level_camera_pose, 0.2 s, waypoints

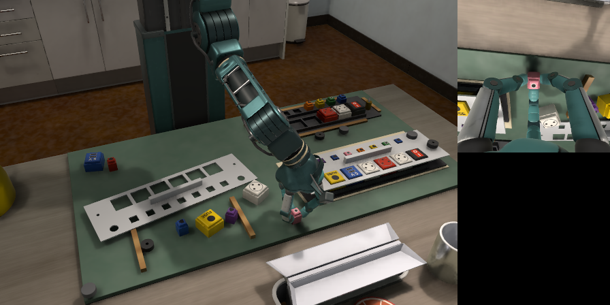R 143 667 653, 0 100 0, -100 0 6, 17, tips 0 -19 151, 16 9 151, -11 6 148. Base. Camera 1457, 0 61 79, 100 1 0
R536667413500600500400500506017t500500500i500500500m500500500 B500500500

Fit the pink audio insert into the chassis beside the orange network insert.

R536662414500600500400500505001t500517492i479487487m512493493
